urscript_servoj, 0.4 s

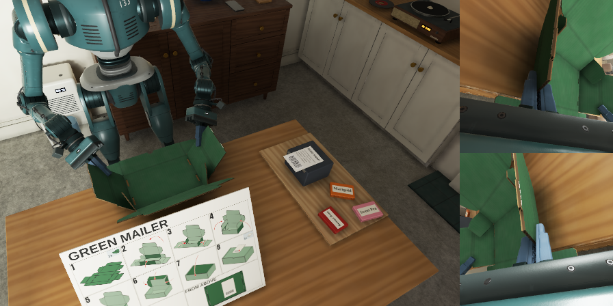R joints -7 20 -8 120 32 -54 31, 463 -165 884, 72 41 -56, 1 -81 -59, 2. L joints -5 24 -12 120 31 -53 36, 465 162 884, 72 -41 -56, 0 -81 58, 2. Torso joints 436. Base. Camera 1191 -119 1688, -59 33 -74, 45 89 4
servoj([-0.1140, 0.3536, -0.1460, 2.0969, 0.5604, -0.9458, 0.5476]) # right
rq_move(250) # right
servoj([-0.0886, 0.4112, -0.2008, 2.0930, 0.5391, -0.9243, 0.6285]) # left
rq_move(250) # left
set_torso([0.436])
set_base([0.000, 0.000, 0.0000])

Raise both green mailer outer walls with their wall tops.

servoj([-0.1147, 0.3532, -0.1505, 2.0869, 0.5696, -0.9426, 0.5386]) # right
rq_move(185) # right
servoj([-0.0869, 0.4049, -0.2056, 2.0831, 0.5332, -0.9259, 0.6264]) # left
rq_move(185) # left
set_base([0.000, 0.000, -0.0001])
